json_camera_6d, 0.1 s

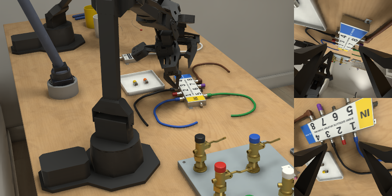R 88 -58 1534, 19 76 62, -5 63 -77, 66. L 110 -116 1640, 7 94 -34, 95 4 31, 66. Camera 731, -5 -88 -46
{"right": {"position": [0.088, -0.058, 1.534], "rotation": [0.981, -0.120, -0.156, -0.045, 0.633, -0.773], "gripper": 0.066}, "left": {"position": [0.110, -0.116, 1.640], "rotation": [-0.302, 0.340, 0.890, 0.951, 0.043, 0.307], "gripper": 0.066}}

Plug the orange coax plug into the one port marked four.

{"right": {"position": [0.101, -0.059, 1.522], "rotation": [0.941, 0.162, -0.297, -0.320, 0.712, -0.625], "gripper": 0.066}, "left": {"position": [0.096, -0.119, 1.641], "rotation": [-0.594, 0.260, 0.761, 0.801, 0.111, 0.588], "gripper": 0.066}}
